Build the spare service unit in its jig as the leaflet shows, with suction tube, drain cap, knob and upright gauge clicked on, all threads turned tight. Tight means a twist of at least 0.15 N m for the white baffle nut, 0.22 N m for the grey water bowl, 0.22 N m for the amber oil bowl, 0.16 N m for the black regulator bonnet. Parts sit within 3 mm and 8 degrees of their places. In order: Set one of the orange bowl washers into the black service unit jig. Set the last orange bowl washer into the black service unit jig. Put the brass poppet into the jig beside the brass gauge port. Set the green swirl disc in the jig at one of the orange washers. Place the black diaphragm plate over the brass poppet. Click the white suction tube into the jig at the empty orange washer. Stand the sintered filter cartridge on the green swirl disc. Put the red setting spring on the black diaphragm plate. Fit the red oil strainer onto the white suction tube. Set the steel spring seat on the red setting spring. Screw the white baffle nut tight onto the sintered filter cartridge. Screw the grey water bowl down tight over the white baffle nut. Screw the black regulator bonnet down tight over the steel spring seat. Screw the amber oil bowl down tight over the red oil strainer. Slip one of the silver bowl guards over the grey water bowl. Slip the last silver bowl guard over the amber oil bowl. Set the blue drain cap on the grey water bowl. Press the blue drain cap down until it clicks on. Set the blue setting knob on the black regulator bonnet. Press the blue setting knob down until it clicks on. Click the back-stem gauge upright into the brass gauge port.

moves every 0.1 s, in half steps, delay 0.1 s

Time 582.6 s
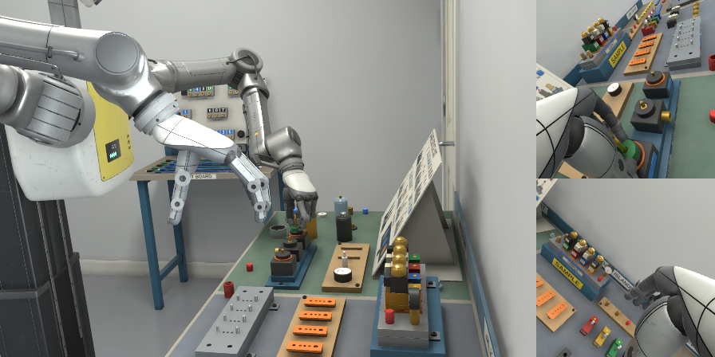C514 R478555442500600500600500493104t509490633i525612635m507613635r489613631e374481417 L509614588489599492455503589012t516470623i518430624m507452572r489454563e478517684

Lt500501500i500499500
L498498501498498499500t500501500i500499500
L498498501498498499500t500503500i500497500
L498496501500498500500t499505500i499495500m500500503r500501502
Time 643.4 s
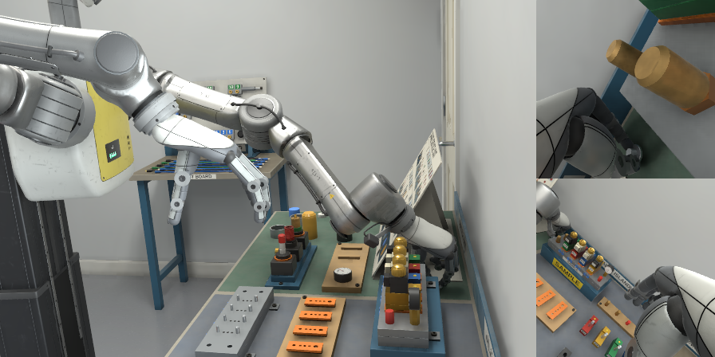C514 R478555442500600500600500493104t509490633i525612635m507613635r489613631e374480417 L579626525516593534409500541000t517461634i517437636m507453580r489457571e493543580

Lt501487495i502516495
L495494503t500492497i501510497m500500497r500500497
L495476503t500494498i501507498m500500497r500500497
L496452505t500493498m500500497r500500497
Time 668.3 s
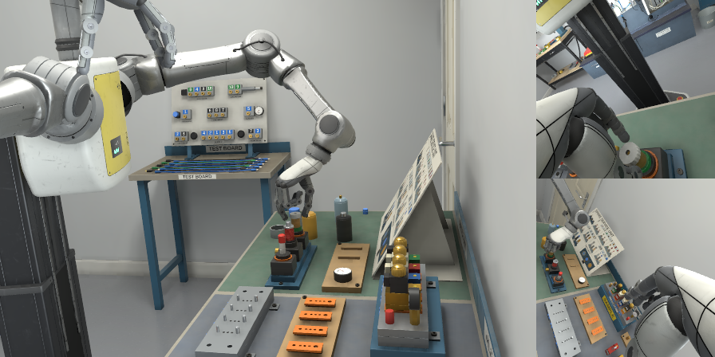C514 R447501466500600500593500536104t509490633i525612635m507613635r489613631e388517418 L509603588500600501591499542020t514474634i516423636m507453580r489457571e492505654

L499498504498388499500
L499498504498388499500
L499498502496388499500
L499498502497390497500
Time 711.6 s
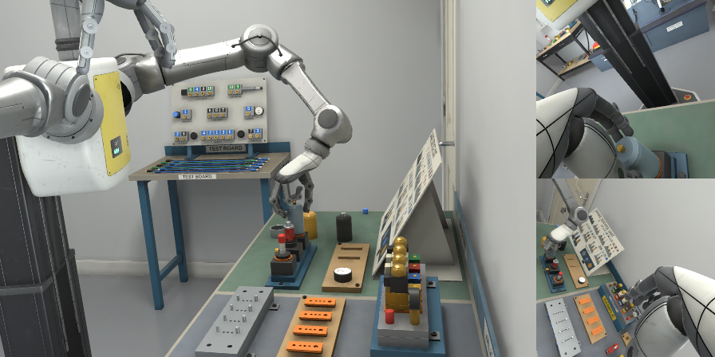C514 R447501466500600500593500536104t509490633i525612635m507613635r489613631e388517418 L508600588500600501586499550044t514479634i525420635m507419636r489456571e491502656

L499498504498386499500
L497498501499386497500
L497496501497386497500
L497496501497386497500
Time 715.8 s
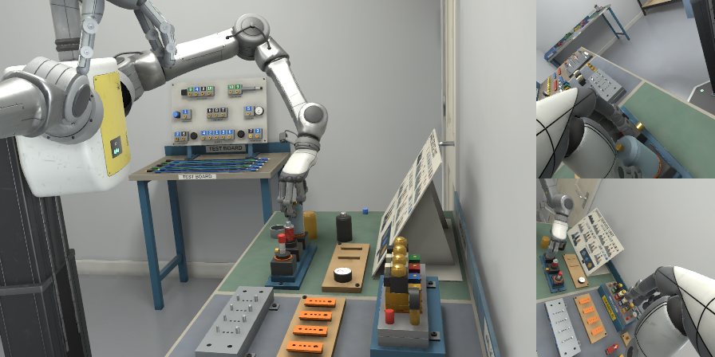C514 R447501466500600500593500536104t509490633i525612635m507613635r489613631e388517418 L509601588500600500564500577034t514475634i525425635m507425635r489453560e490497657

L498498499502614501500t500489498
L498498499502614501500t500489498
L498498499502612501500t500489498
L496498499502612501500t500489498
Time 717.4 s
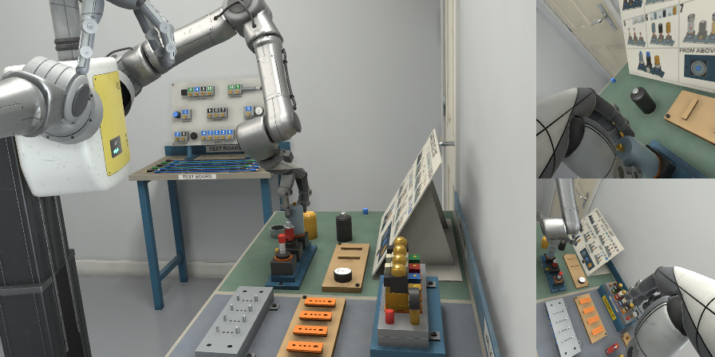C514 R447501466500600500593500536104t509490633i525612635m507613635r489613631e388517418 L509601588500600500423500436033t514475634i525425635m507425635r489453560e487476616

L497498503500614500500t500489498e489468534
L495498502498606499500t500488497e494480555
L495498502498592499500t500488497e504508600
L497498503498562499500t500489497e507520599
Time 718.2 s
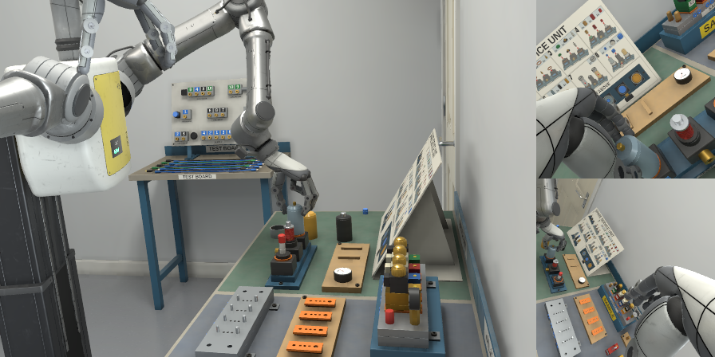C514 R447501466500600500593500536104t509490633i525612635m507613635r489613631e388517418 L509601588500600500404500529033t515474634i526424635m507425636r489453560e486474636

Lt500495499i500502499m500503499
Lt500499500i501500500m501500500
Lt500501500i500499500m500499500
hold
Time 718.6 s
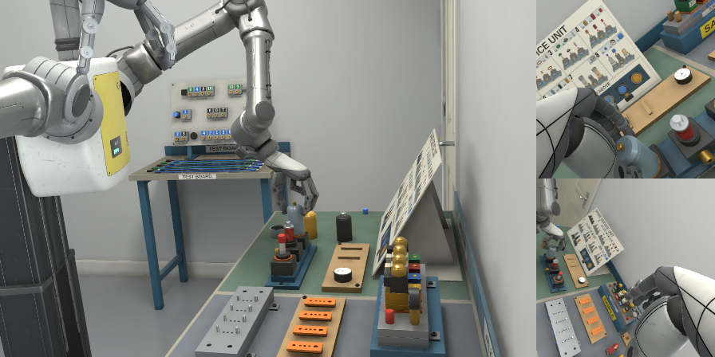C514 R447501466500600500593500536104t509490633i525612635m507613635r489613631e388517418 L509601588500600500404500529036t514475634i526423635m507423636r489453560e486474636

Lt500501500i499499500m500499500
Lt500501500i500498500m500498500
Lt500503500i500497500m500497500
Li500498500
Lm500498500r500502504
Lr500503507
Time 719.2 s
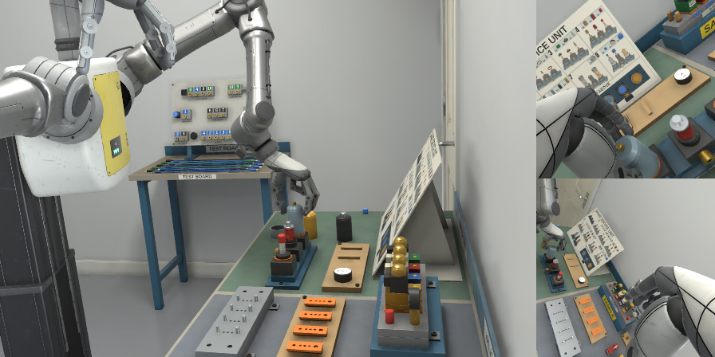C514 R447501466500600500593500536104t509490633i525612635m507613635r489613631e388517418 L509601588500600500404500529042t514478634i526420635m507420636r489453560e486474636

L499498502500472500500r500503507
L499498502500430500500i500499500r500501506
L498500499500400500500r500500504
L496500499500390500500r500500503e515534439
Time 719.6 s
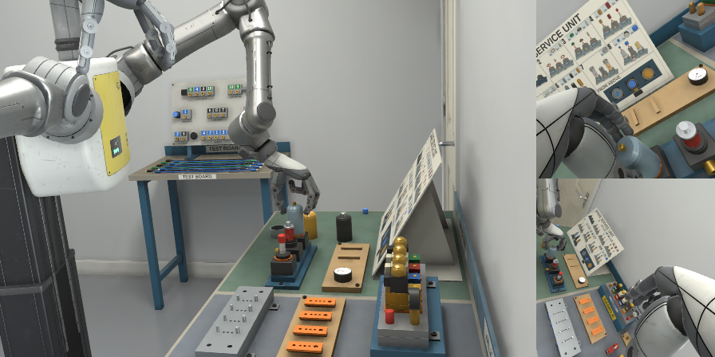C514 R447501466500600500593500536104t509490633i525612635m507613635r489613631e388517418 L509601588500600500400500496043t514479634i526420635m507419636r489456569e488477630

L496500500500390500500
L497500501502390501500
L497500503502390501500
L497500501500390500500
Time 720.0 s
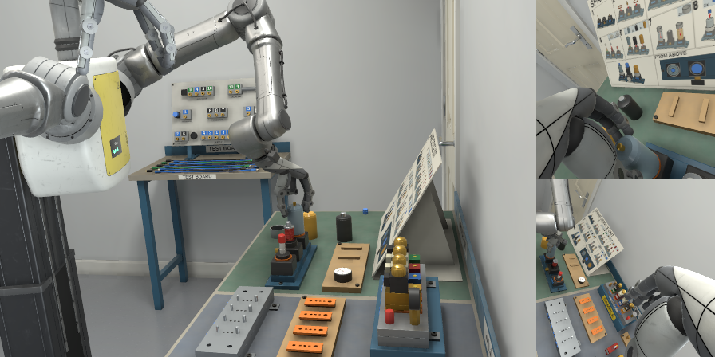C514 R447501466500600500593500536104t509490633i525612635m507613635r489613631e388517418 L509601588500600500442500419043t514479634i526419635m507419636r489456571e491486622

L497500501500390500500e513550488
L497500501499392502500
L497498501499390502500
L499498502500390500500
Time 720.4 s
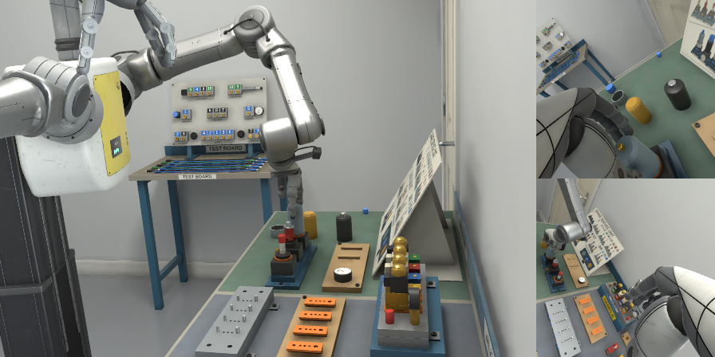C514 R447501466500600500593500536104t509490633i525612635m507613635r489613631e388517418 L509601588500600500509500400043t514479634i526419635m507419636r489456571e494496623

L499500502500392500500
L499500502498392499500
L499500504498390499500e504538555
L499500504498390499500
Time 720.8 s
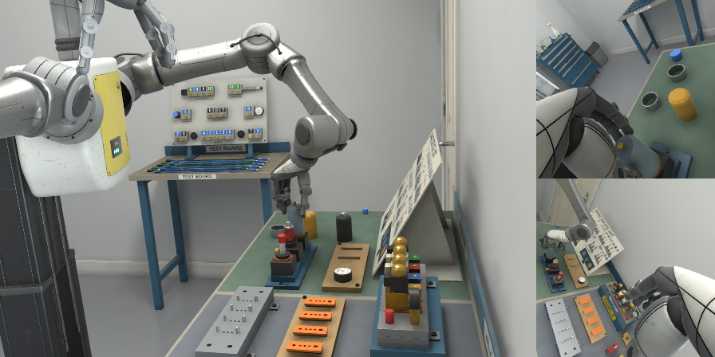C514 R447501466500600500593500536104t509490633i525612635m507613635r489613631e388517418 L509601587500600500578500437043t514479634i526419635m507419636r489456571e495505632

L499498504498390499500
L499498504497390501500
L498500506497390501500e484508592
L499500504498390499500
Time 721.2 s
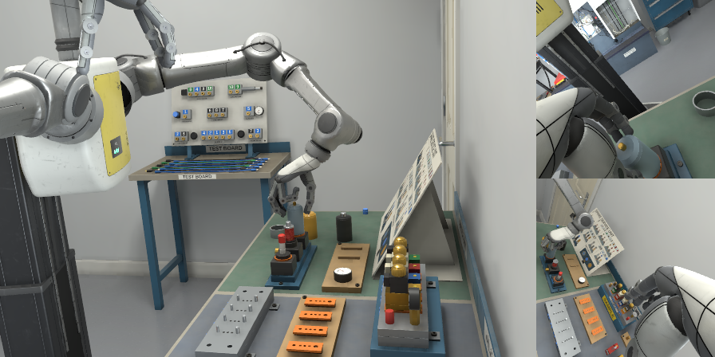C514 R447501466500600500593500536104t509490633i525612635m507613635r489613631e388517418 L509601587500600501599500513043t514479634i526419635m507419636r489456571e493508649

L497498503498390499500
L497498503498390499500
L497498503498390499500
L497498503499390497500
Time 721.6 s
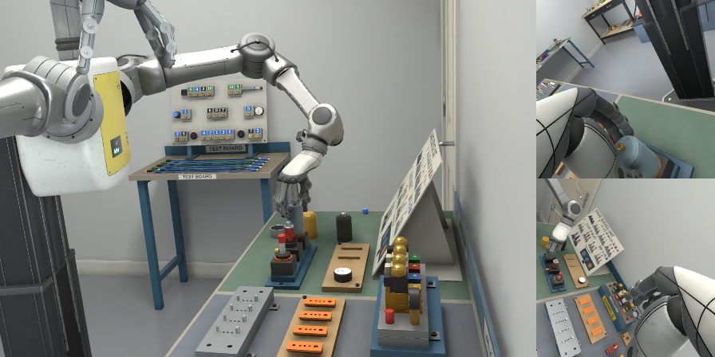C514 R447501466500600500593500536104t509490633i525612635m507613635r489613631e388517418 L509601588499600501559499581043t514479634i526419635m507419636r489456571e487505668

L497498503497390497500
L497498501497388497500
L496496500499390497500
L494496498499390497500
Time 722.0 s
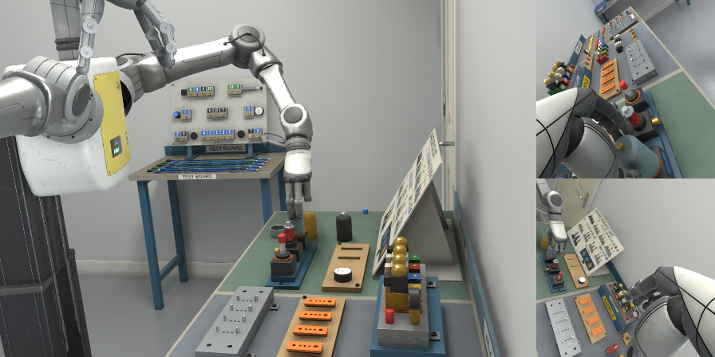C514 R447501466500600500593500536104t509490633i525612635m507613635r489613631e388517418 L509601588499600501482499598043t514479634i526419635m507419636r489456571e482494673

L496496499499390497500e512438434
L500496500499390497500e515482454
L498498506501390496500e521528474
L495500509503390497500e526564482
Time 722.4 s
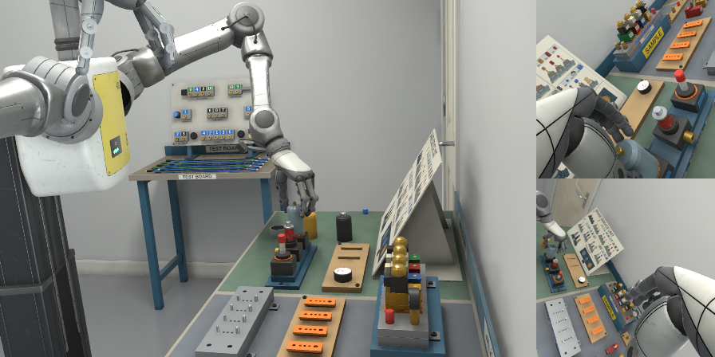C514 R447501465500600500593500536104t509490633i525612635m507613635r489613631e388517418 L509600587499600498416500555045t513480634i526419635m507419636r489456571e485489663

L493502508504400500500e529560464
L493500506504412500500e528534438
L494496500503440497500
L494496498503474497500
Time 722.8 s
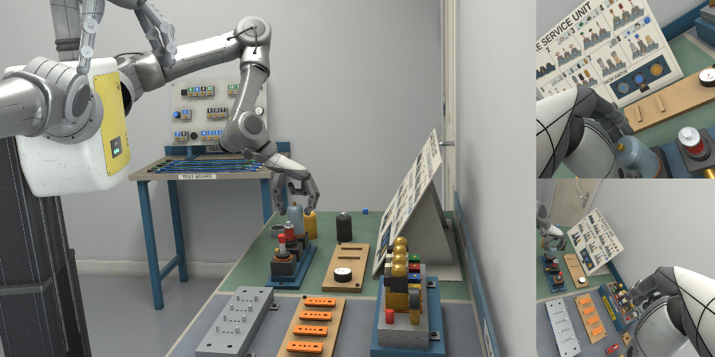C514 R447501466500600500593500536104t509490633i525612635m507613635r489613631e388517418 L509601588499600499401499486044t514479634i526419635m507419636r489456571e490497655

hold
hold
hold
hold
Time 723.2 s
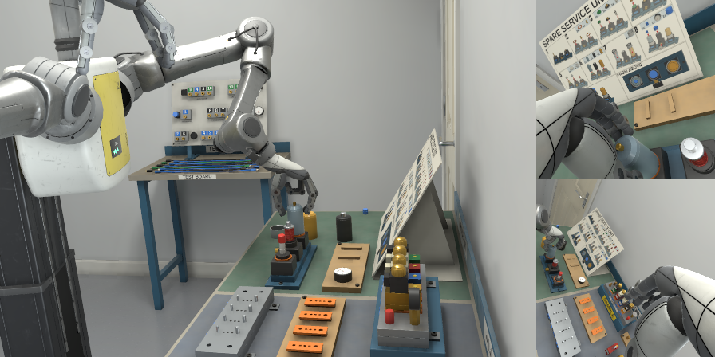C514 R447501466500600500593500536104t509490633i525612635m507613635r489613631e388517418 L509601588500600500401500483044t514479634i526419635m507419636r489456571e491497654

Lt500498500i500501500m500503499
Lt501495500i500504500m500506499
hold
Lt501496500i500504500m500504500
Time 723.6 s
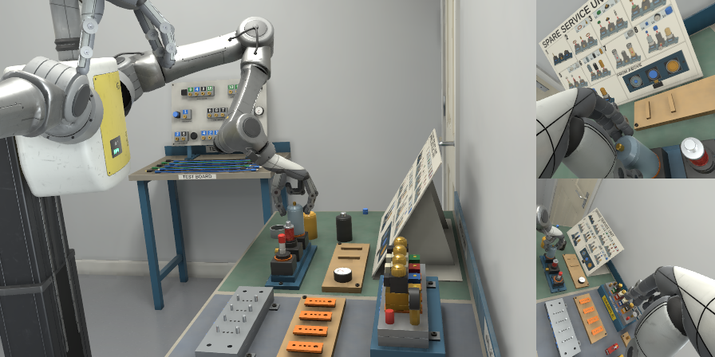C514 R447501466500600500593500536104t509490633i525612635m507613635r489613631e388517418 L509601587500600500401500483038t514476634i526422635m507423635r489456571e491497654

Lt500501500i500504500m500499500
Li500504500
Lt500494499i500502500m500503499
Lt501484497i499506499m500508498r500500497
L497498503500506500500t501485497
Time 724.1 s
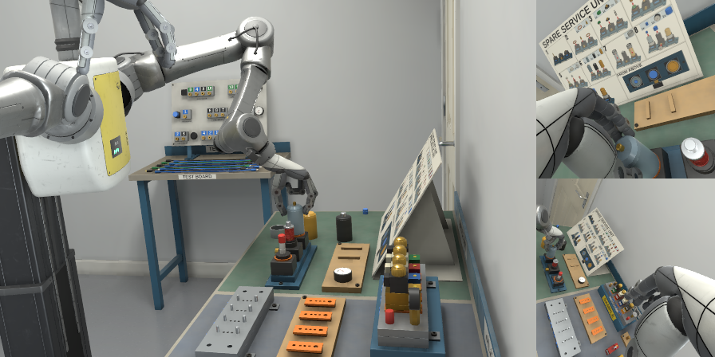C514 R447501466500600500593500536104t509490633i525612635m507613635r489613631e388517418 L509601588500600500401500484035t514475634i526424636m507423635r489456571e491497654

L499498504500534500500t501484496i499507498m499508498r500500497
L499498502498566499500t501484496i499508498m499509498r500500497e479494554
L499498504498590499500t501482495i499509497m500509497r500500497
L499498504499606502500t501479495i499509498m500510497r500500497e461506590
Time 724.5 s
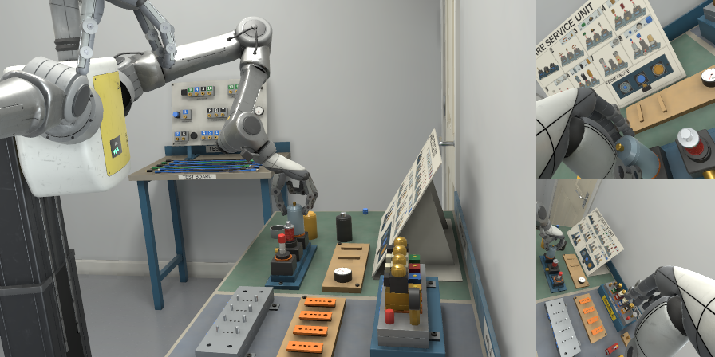C514 R447501466500600500593500536104t509490633i525612635m507613635r489613631e388517418 L509601588500600500401500516033t515474634i526425635m506425635r489456567e487495664

L499498502500612500500t501477493i499510497m500511496r500499497
L499498502498614499500t501476493r500499497
L499498502497614501500t501476493r500499497
L499498502497614501500t501476493
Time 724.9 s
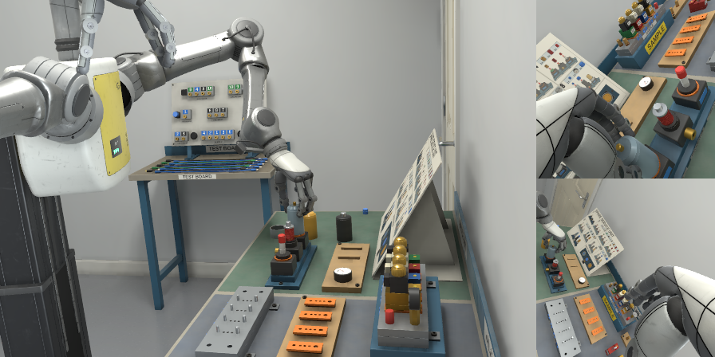C514 R447501466500600500593500536104t509490633i525612635m507613635r489613631e388517418 L509601588500600501443499582032t515474634i526426635m506425635r489455563e481494675

L499498502497614501500t501476493r500499498e515498472
L499498502499614502500t501476493
L499498502501614503500t501475493i498509498r500498499
L500498500499612502500t501476493
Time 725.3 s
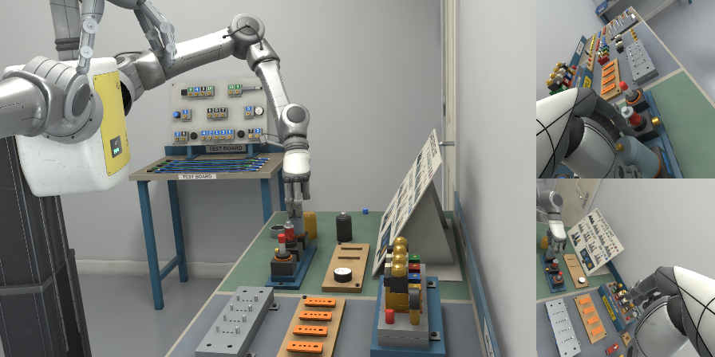C514 R447501466500600500593500536104t509490633i525612635m507613635r489613631e388517418 L509601588501600500523499597032t515474634i526426634m506425635r489454560e486494666

L498498499499612502500t501476493
L498498499500612500500t501476493i499510498e535538415
L498498499502614501500t501476493
L498498499502614501500t501476493
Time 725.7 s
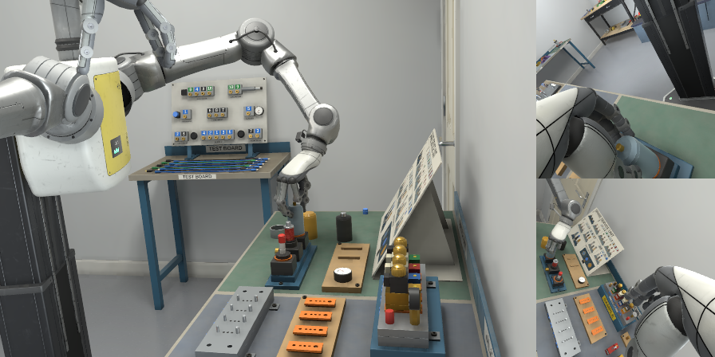C514 R447501466500600500593500536104t509490633i525612635m507613635r489613631e388517418 L509601588501600499587500550032t515474634i526426635m506425635r489453560e492500650

L498498499502614501500t501476493
L496498499502612501500t500476493
L496498499503612499500t500476493
L496498499503614499500t500476493
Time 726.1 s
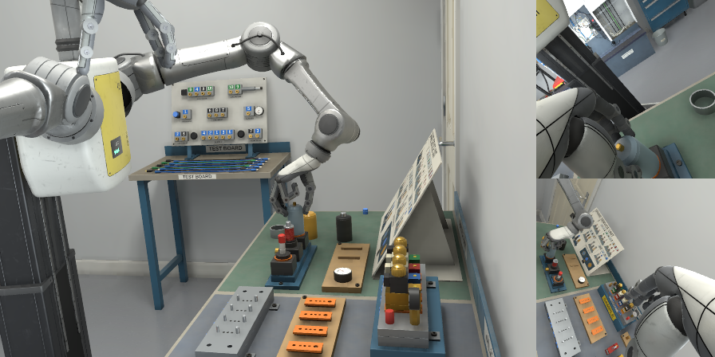C514 R447501466500600500593500536104t509490633i525612635m507613635r489613631e388517418 L509601588500600499596500470032t515474634i526426635m506425635r489453560e495500631

L496498500502614501500t500476493
L496498500502614501500t500476493e489464434
L496498500501614498500t500476493
L496498500501614498500t500476493
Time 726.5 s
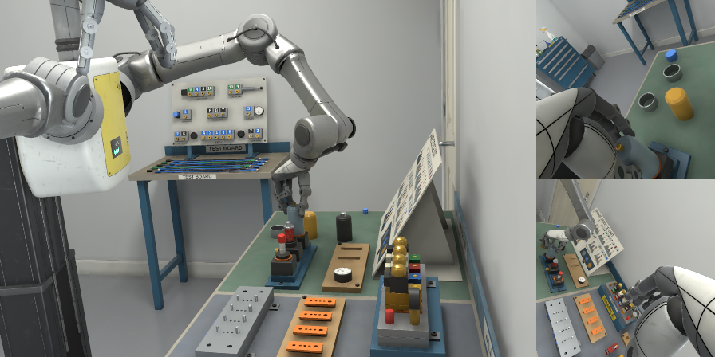C514 R447501466500600500593500536104t509490633i525612635m507613635r489613631e388517418 L509601588500600500543500410032t515473634i526426635m506425635r489453560e493492619

L496498500500614500500t500476493e482452463
L497498501502612501500t500476493
L497498503501612498500t500476493
L497498503501614498500t500476493
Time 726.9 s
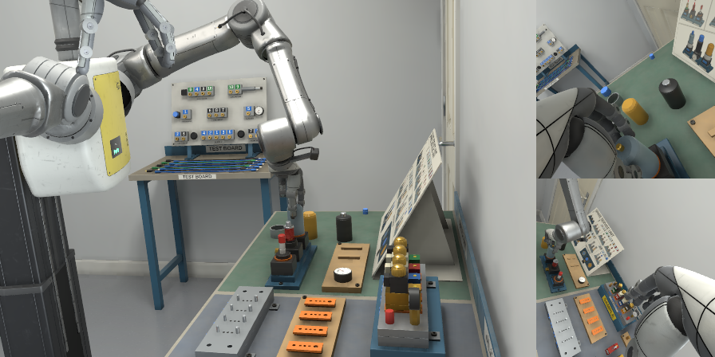C514 R447501466500600500593500536104t509490633i525612635m507613635r489613631e388517418 L509601588500600500463500407032t515474634i526426635m506425635r489453560e489482614

L497498503500614500500t500476493
L497498503500612500500t499476493e484460513
L497498503500612500500t499476493
L497498503500608500500t499476493
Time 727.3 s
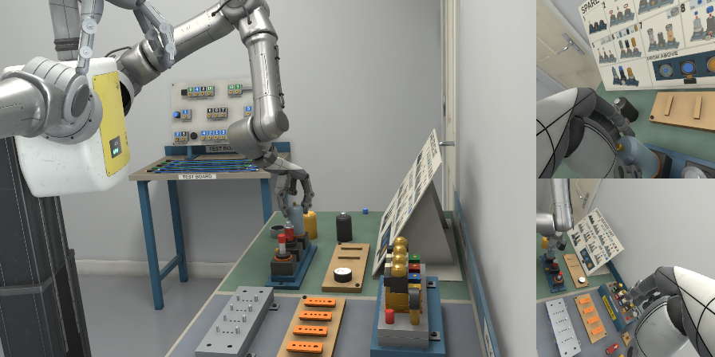C514 R447501466500600500593500536104t509490633i525612635m507613635r489613631e388517418 L509601588500600500407500464032t515473634i526425635m506426634r489453560e486473618

L497498501500590500500t499476493e503494576
L497498497498566499500t499476493i499512497m501508498e506510584
L498498495498536499500t499477493i499514497
Lt498478493i499515496m501505498
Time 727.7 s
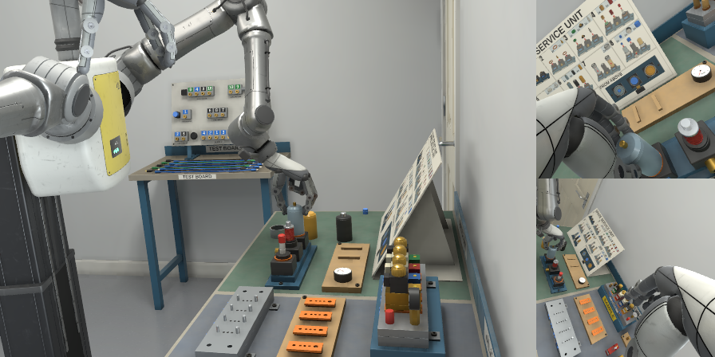C514 R447501467500600500593500537104t509490633i525612635m507613635r489613631e388517418 L509601589500600501402500519030t515472634i525423635m505430634r489453560e486473632

Lt498478493m501504498
Lt498478493
Lt498484496i499510498m501503499
L497498497498500499500t499495499i500503500m500501500e504508512
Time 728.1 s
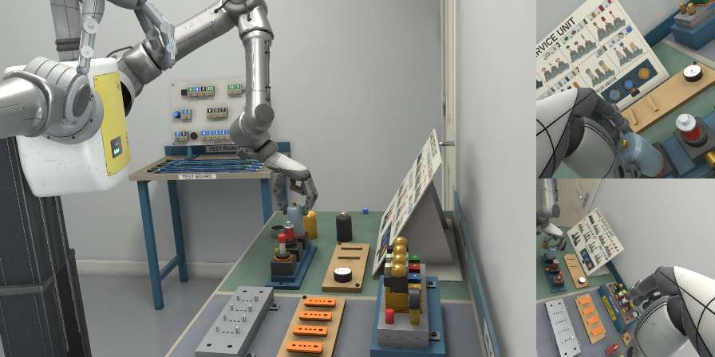C514 R447501466500600500593500536104t509490633i525612635m507613635r489613631e388517418 L509601589500600501402500521030t515472634i525423635m505429634r489453560e486473632

L497498501500498500500t500501500i500499500m500500501e504510523
L499498502500498500500m500499500e504512523
L500498500500498500500t500501500e504510517
L497498501i500499500m500499499
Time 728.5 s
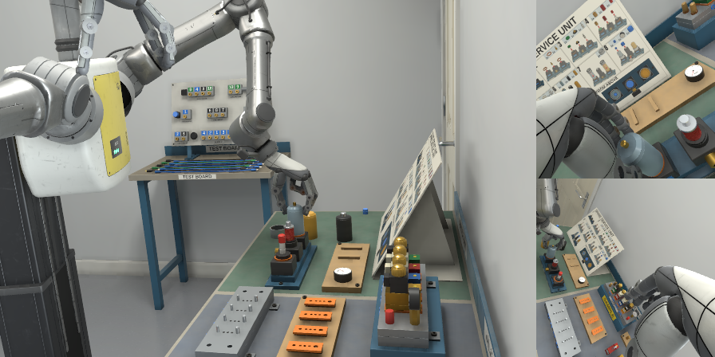C514 R447501465500600500593500536104t509490633i525612635m507613635r489613631e388517418 L509601589500600501402500519034t514475634i525422635m505428635r489453560e487475636

L497498501497498501500t500502500i500497500m500497500
L497498501497496501500t499506500i500493500m500489500r500502504
L497494501500496500500t499508500m501488501r500501505
L497480501t499505500i500497500m501493501r500501506
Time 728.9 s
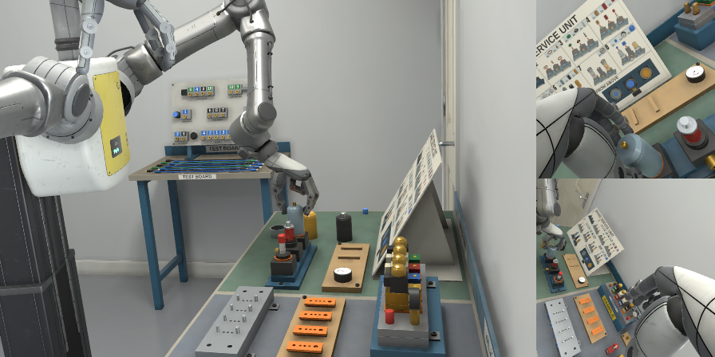C514 R447501466500600500593500536104t509490633i525612635m507613635r489613631e388517418 L509601589500600500401500517044t514479634i525417635m505421634r489454562e487475637

L497464501i500501500r500501506
L497456503i500501500m501500500
L499456504500490500500r500502504
L499474504500450500500e494484466
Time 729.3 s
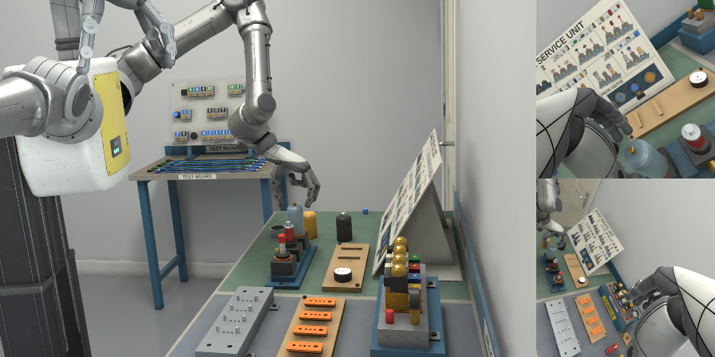C514 R447501466500600500593500536104t509490633i525612635m507613635r489613631e388517418 L509594589500600501401500516050t513482634i525416635m507417635r489456569e483468637

L499490502500412500500e508508439
L498500499500394500500e515526433
L498500499500388500500
L497502501502388501500
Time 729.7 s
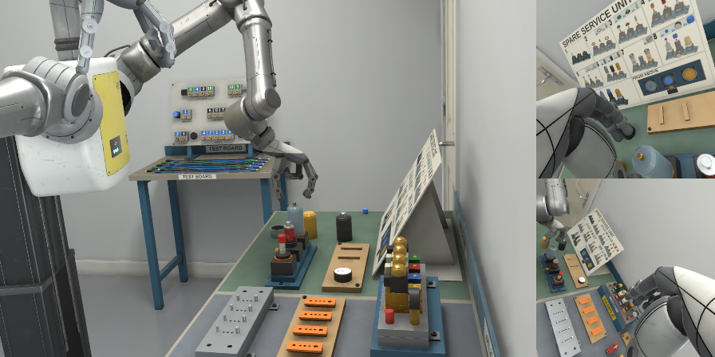C514 R447501466500600500593500536104t509490633i525612635m507613635r489613631e388517418 L509591589500600500411500455050t513482634i525416635m507416635r489457571e485472626

L497500503502390501500
L497500503500390500500e519546477
L497500503500388500500
L497502501499388502500
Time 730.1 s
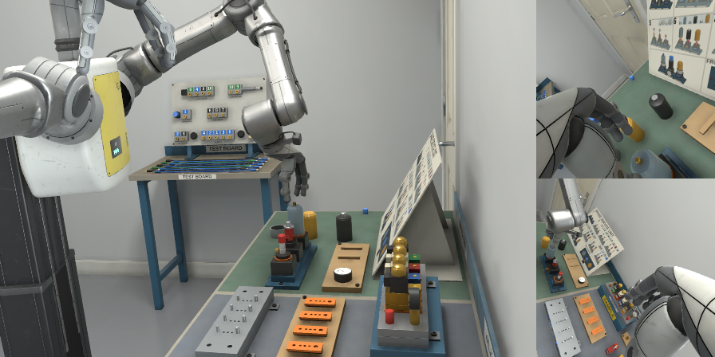C514 R447501466500600500593500536104t509490633i525612635m507613635r489613631e388517418 L509591589500600500472500404050t513482634i525416635m507416635r489457571e489481621

L497502501499390502500
L497500503500390500500e516548521
L497500503500390500500
L499500504498390499500
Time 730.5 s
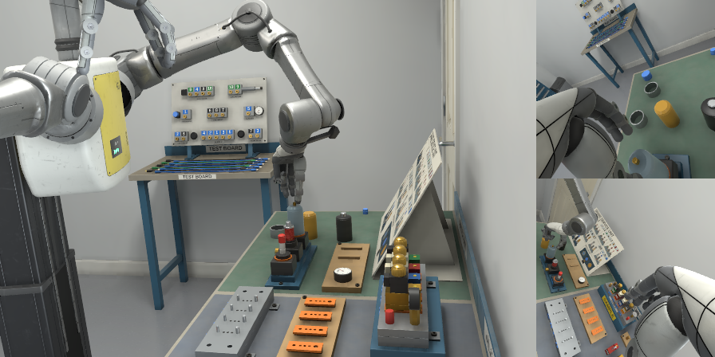C514 R447501466500600500593500536104t509490633i525612635m507613635r489613631e388517418 L509591589500600500558500419050t513482634i525416635m507416635r489457571e493490626

L499500504498388499500
L499500504498388499500e503526563
L498500506499390502500
L499500504497390501500
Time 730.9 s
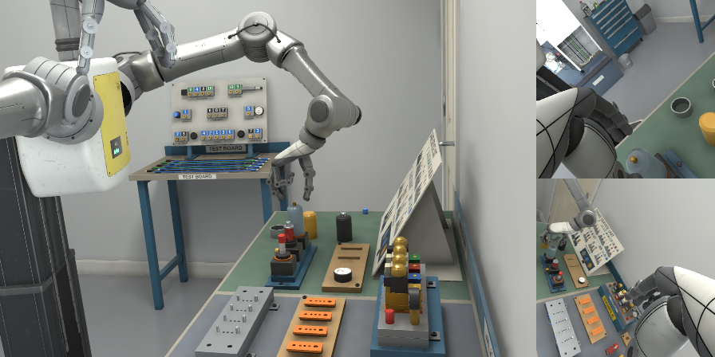C514 R447501466500600500593500536104t509490633i525612635m507613635r489613631e388517418 L509591589501600500597499477050t513482634i525416635m507416635r489457571e493495640

L497502503498390499500
L496500505498388499500
L496500505498388499500e470492594
L497498503498388499500
